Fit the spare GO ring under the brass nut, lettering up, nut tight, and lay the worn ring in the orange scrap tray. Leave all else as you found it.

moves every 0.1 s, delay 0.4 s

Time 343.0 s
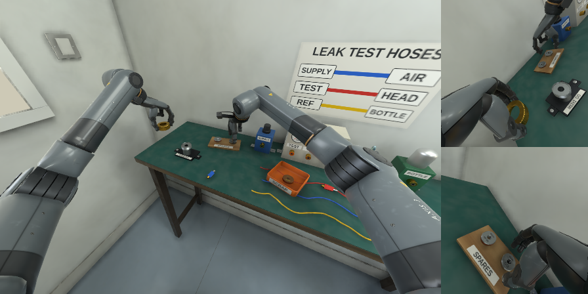C536 R515596396500600500494500600053t516512623i527581624m506582625r487540567e572559303 L436578392500600500436500423046t517486624i526424625m506424625r486457557e405567296 E502536

hold
hold
hold
Rt501503500i500497500m500497500
Rt500509500i499491500m500492500
Rt500512500i499488500m500488500
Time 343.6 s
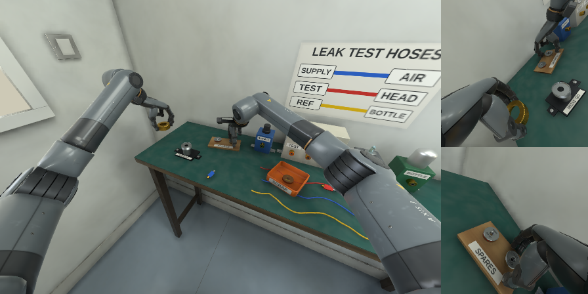C536 R515601396500600500494500600053t516512623i527581624m506582625r487540567e572561303 L436578392500600500436500423046t517486624i526424625m506424625r486457557e405567296 E502536

Rt500512500i499488500m500500499
Rt500510500i499494500m500501499
Rt501505500i500501500m500498499
Rt501501500i500499500m500495500
Rt502504499i500496499m500493499r500500497
Rt502506499i499493499m500494499
Ri500494499r500500497
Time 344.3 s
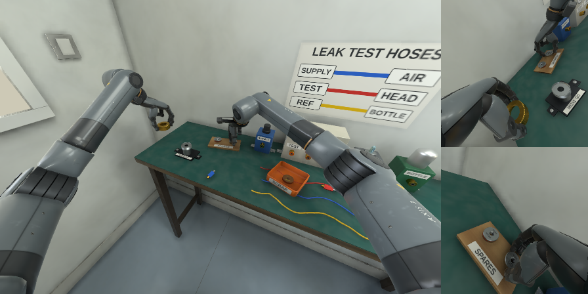C536 R515600396500600500494500600038t516521624i526570625m506580625r487540567e572561303 L436578392500600500436500423046t517486624i526424625m506424625r486457557e405567296 E502536

Rt501510499i499493499m500496500r500500497
Rr500500497
Rt501510498i499493499m500497500r500500497
Rt502511498i499492499m500497500r500500497
R500501501i499491498m500497499
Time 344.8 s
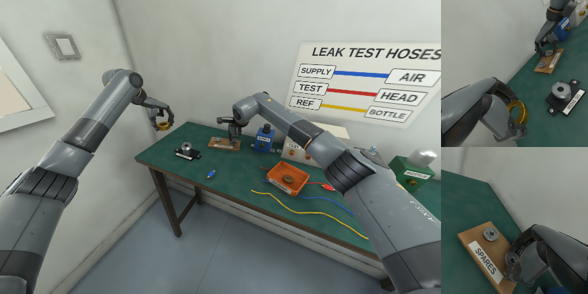C536 R515600396500600500494500600033t516522623i526570625m506573624r487540564e572561303 L436578392500600500436500423046t517486624i526424625m506424625r486457557e405567296 E502536

R500499501m500497499r500501498
R500495500
R500490499t502508499i499494499m500499500r500501498
R500482499r500501499
R500476499r500501499
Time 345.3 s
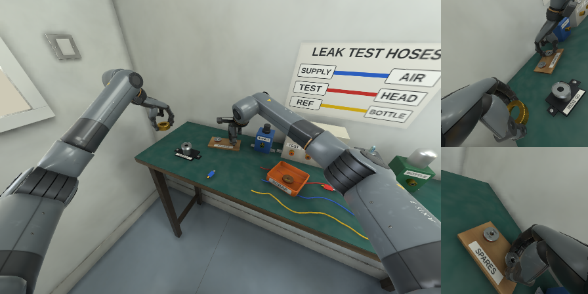C536 R515600396500600500494500600031t516522624i526569625m506570624r487540559e572561303 L436578392500600500436500423046t517486624i526424625m506424625r486457557e405567296 E502536

R497466499t501509498i499493498r500501499e494487502
R492459497500499500500t501510498i499492498m500498499e491484504
R477463490500498500500t501511498m500497499
R462474484500498500500t501512498i499492498
R452487481500498500500
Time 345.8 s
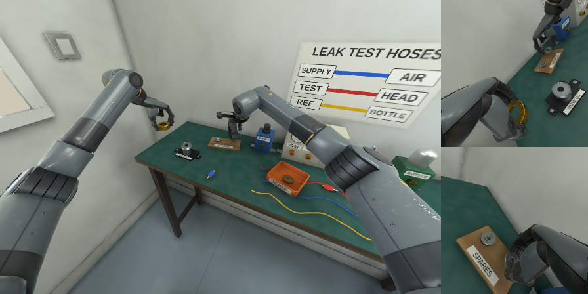C536 R515594396500600500494500600032t517522624i526569625m506570624r487542557e572558303 L436578392500600500436500423046t517486624i526424625m506424625r486457557e405567296 E502536

R449496481500498499500
R448500480500498499500
R449499480500498500500
R449500479500497500500
R450501480500497500500e467500498
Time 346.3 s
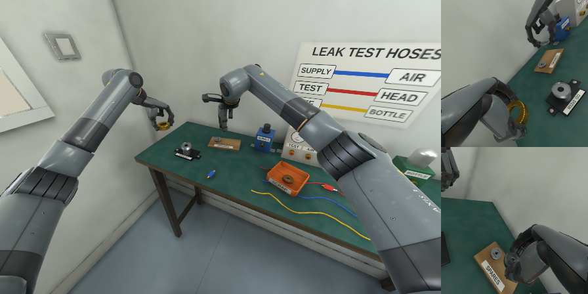C536 R503579392500600500492500600031t516522624i526569625m506570624r486542556e564551305 L436578392500600500436500423046t517486624i526424625m506424625r486457557e404567296 E502536

R455505482
R463510486500499501500
R478516492
R493518497 Lt501476496i500511498
R500513499
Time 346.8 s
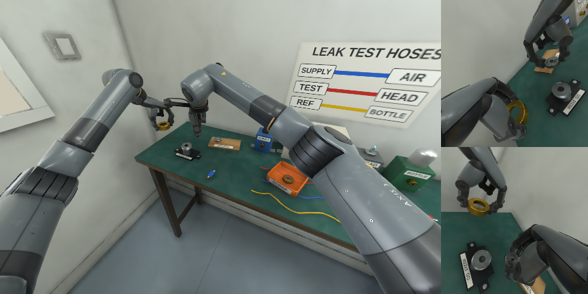C536 R472579380501600500487500599031t516522624i526569625m506570624r486542556e547548305 L436578392500600500436500423046t517486624i526424625m506424625r486457557e405567296 E502536

hold
hold
hold
hold
hold
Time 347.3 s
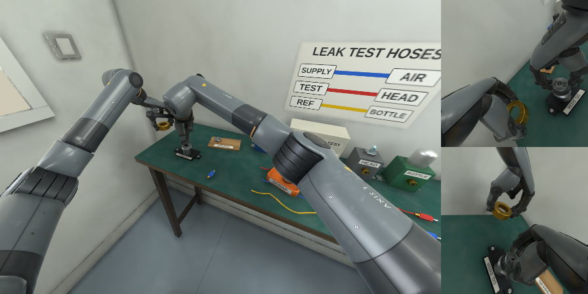C536 R462586376500600500486500599031t516522624i526569625m506570624r486542556e540551305 L436578392500600500436500423046t516486624i526424625m506424625r486457557e405567296 E502536

R501499500t503511498r500501500
hold
hold
hold
R501504500
R501509500
